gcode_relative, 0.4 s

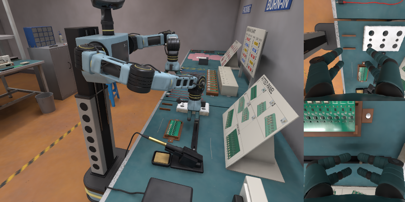R 540 -73 29, 4 -1 -100, 0 100 -1, 11, tips 19 -14 109, 19 14 109, -19 13 109, -19 -13 109. L 387 98 169, 0 0 -100, 100 0 0, 54, tips 19 35 131, 19 -35 131, -19 -35 131, -19 35 131. Base. Camera 551 -860 523, -26 86 -44, 96 29 -1

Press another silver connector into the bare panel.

T1 G91 G1 X26.3 Y13.5 Z-8.5 A0.2 B-0.2 C0.0 S11.8
T2 G91 G1 X-0.1 Y0.8 Z0.0 A0.0 B0.0 C0.0 S54.2
